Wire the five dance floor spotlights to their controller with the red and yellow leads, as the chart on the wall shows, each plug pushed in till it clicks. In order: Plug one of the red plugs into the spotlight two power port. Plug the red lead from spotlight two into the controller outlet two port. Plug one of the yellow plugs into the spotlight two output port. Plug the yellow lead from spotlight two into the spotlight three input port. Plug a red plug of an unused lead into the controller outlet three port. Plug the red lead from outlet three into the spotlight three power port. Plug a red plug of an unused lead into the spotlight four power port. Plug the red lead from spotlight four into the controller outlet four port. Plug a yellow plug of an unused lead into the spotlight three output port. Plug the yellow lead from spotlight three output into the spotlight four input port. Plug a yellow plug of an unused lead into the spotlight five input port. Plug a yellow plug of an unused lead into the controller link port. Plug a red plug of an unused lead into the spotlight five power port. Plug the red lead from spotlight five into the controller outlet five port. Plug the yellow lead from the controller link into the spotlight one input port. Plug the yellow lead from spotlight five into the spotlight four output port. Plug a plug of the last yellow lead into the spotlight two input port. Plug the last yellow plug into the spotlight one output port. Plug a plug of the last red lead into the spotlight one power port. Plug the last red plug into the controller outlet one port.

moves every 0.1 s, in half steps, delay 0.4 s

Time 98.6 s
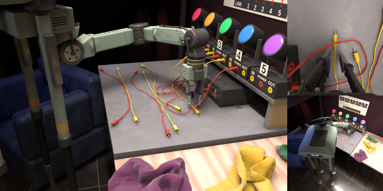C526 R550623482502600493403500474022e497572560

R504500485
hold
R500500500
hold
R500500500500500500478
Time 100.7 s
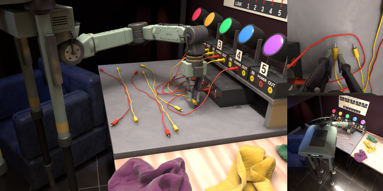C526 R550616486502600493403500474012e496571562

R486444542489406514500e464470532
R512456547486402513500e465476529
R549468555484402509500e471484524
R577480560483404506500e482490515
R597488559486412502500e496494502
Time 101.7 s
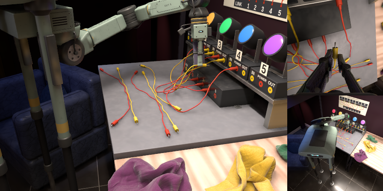C526 R561588507507597477502477403012e485554571

R526508504
hold
hold
R499500498
hold
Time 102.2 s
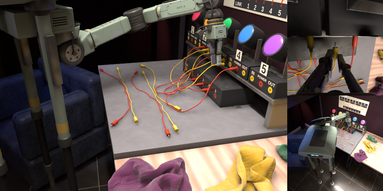C526 R580591513513596476520474406012e492556563

hold
R501500497
hold
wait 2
R503500501
R505500502
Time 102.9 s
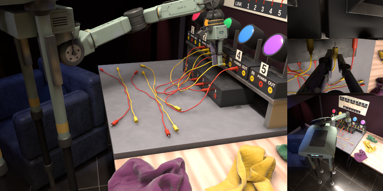C526 R580591513513596476519474405012e492556562

R508500503
R510500502
R512500501
R512500503
R512500503
R512500501
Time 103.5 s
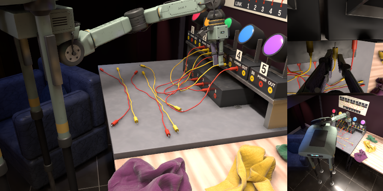C526 R581591513513596476519474405012e493556561

R512500503
R515500504501498497500
R517500503
R518500505500498496500
R520500504
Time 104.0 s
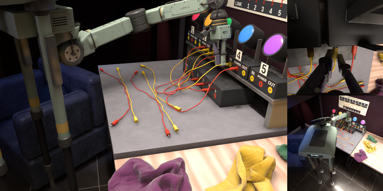C526 R584591514512596476519474405012e495556559

R522502505
R520500506
R518502505
hold
hold
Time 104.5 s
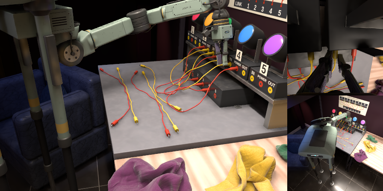C526 R586591514512596476520474405012e496556557

R508502503
R500502500501500493514
R498502501
hold
hold
R497498499
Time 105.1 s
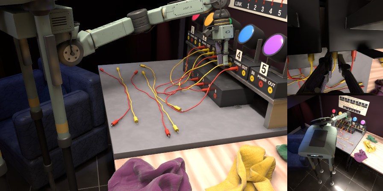C526 R586591514512596476520474405012e496556557

R487490499
R471478500e480484520
R451470498500502500500e470478531
R434468490501508502500e465480535
R413480473505524502500e465486535
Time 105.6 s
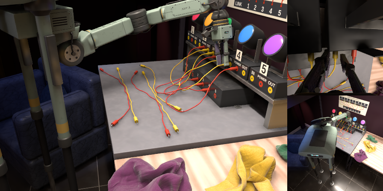C526 R586591514515596477519474405026e495557559

R396494455508538503500e468492532
R386506442512550503500e474498525
R384512438512556503500e483500516
R388528432513564501500e493508510
R400546433515572500500e505516502
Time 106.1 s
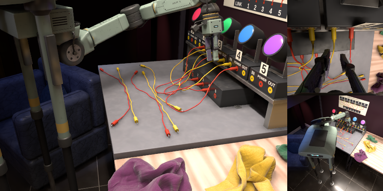C526 R572585512513597477512476404026e488552567

R419574433518582496500e520528491
R446592439516584493500e531540482
R465598446513568494500e531544482
R475590459508544494500e524540485
R482574471503524497500e517532488
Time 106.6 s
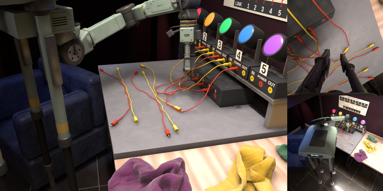C526 R543590496504599486461488408026e484553571

R490548483
R496522491
R498508496500500500500
hold
hold
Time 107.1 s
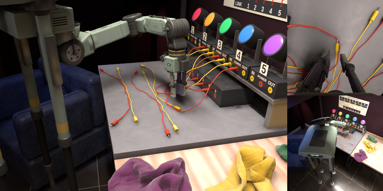C526 R533614483504600494421500439026e490564567

hold
hold
R501498502
hold
R501500502
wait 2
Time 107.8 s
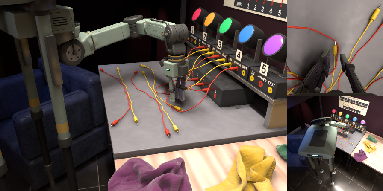C526 R533616482504600494420500439026e491564567

hold
R501508497500504500492
R505520496500506500500
R505528496500506500500
R503528497500504500500
R501526497
R502522499
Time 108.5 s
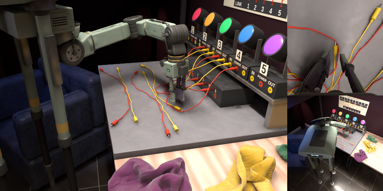C526 R533617482504600494419500441022e491565567

R507512506
R513504514
R516500517
R516500517
R511504510
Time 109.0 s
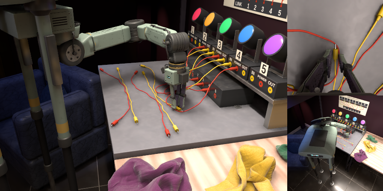C526 R534624482504600494418500443018e492569566

R507508506
Re501494497
hold
hold
hold
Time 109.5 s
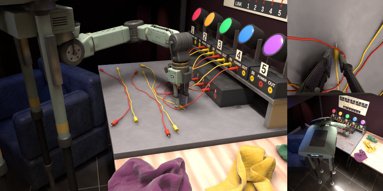C526 R537625485504600494418500443018e491570568

R500500500500500500482
hold
hold
hold
hold
hold
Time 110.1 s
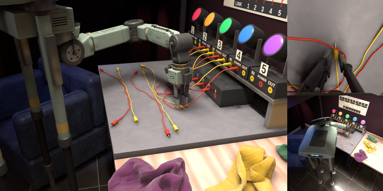C526 R538625485504600494418500443017e491569568

R499500503
R491496513
R483488525
R478464530
R483442525
R495420509499488503500e492458501
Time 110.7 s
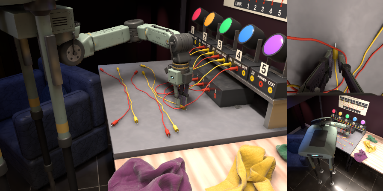C526 R537625486504600494418500443012e490569568

R510408489496472506500e506448484
R530404465493450508500e523446463
R549404447487430510500e533448448
R572418441484420509500e538456439
R590438446484420507500e535466441
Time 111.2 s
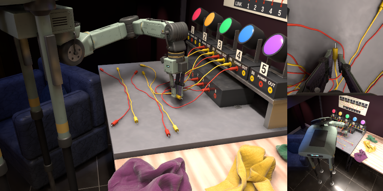C526 R534614491504600494420499440012e486564572

R608460453482424504500e536480440
R619478462485430500500e536490438
R621492472486438498500e536496438
R616500481489450496500
R607508494493466494500
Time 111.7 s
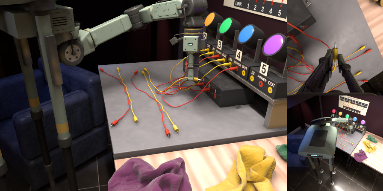C526 R548591479502599484468486406012e494552558

R590516505496482495500
R568516511498492496500
R548514509
R527510506
hold
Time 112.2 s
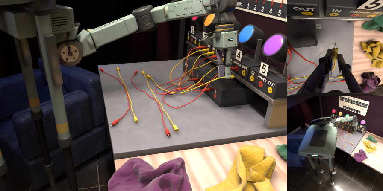C526 R580589472511596476518474405012e504552539

hold
hold
hold
R503502501
R507502501
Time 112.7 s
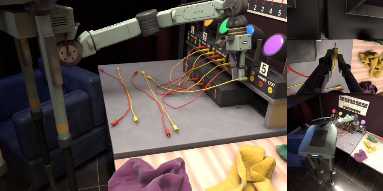C526 R589591473513596476520474406012e506554534

R510502502
R511500504
R511500504
R512500501
R512500501
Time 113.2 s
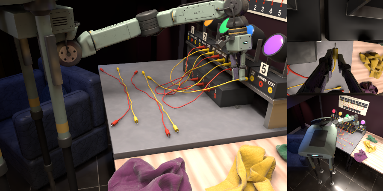C526 R590591473513596476520474406012e507554534

R512500503
R513500505
R515500504501500497500
R516502506
R519502507
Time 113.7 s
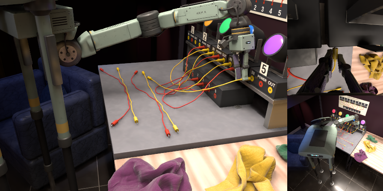C526 R592591474513596476520474405012e508554531

R521502508500498496500
R523502507
R519502507
hold
hold
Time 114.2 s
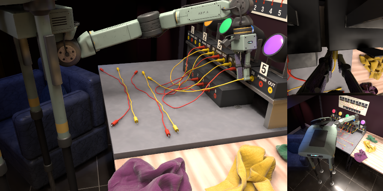C526 R594591474512596476519474405012e508555527

R509502505
R499502503501498493514e494492525
hold
hold
hold
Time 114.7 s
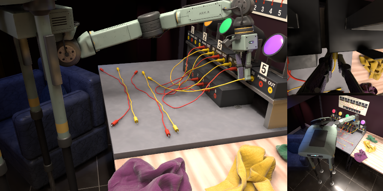C526 R595591474512596476519474405012e509555527

R499500498500500500500
hold
R497498499
R487490501
R472482502
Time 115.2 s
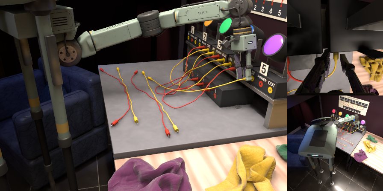C526 R595591475515596477519474405026e508554530

R455472498500504500500
R440470494501510502500
R418478480505528502500e479480540
R399490466507546501500e482484537
R390502455510562502500e487494525
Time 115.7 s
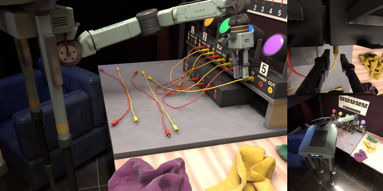C526 R591589475515596477519474405026e507553532

R388510452512568501500e495502513
R387520450513576501500e500506504
R389528449513580499500e504510498
R396542448514588496500e509518491
R408556452513590494500e514526487
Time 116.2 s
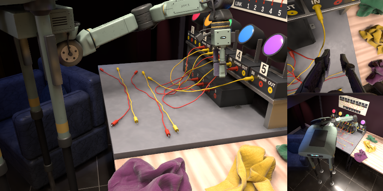C526 R564586466505598480478482404026e502549543

R420570453512590492500e517534484
R430580457508586490500e517538484
R445580466505566491500e514538487
R455576472502544495500e511536491
R469560481502522499500
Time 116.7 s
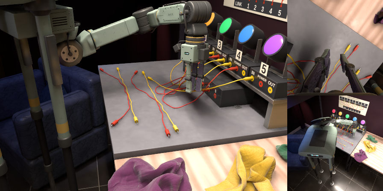C526 R540596455500599490421493439026e503552542

R482544489500508500500
R491522495
R497506499
hold
hold
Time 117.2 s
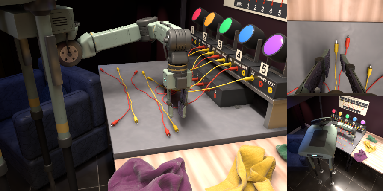C526 R528615447502600494402500479026e507563539

R502512499500502500500
R503522501
R503530501500502500500
R502532499
R502530499
R500524500500500500474
